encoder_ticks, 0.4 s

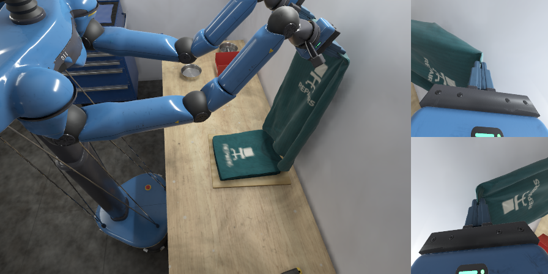R joints -9 78 65 -7 -79 -85, 857 -113 1601, 90 3 -44, -44 -1 -90, 4. L joints -13 78 64 -13 -79 -81, 852 89 1601, 90 3 -44, 44 1 90, 3. Torso joints 845. Base. Camera 378 -643 1991, 11 57 -81, 99 -15 3
1941,2933,2788,1970,1151,1079,4,1899,2936,2779,1894,1147,1126,3,845,0,0,2048

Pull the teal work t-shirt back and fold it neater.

1941,2929,2789,1970,1146,1078,0,1899,2925,2792,1893,1145,1126,0,845,0,0,2048
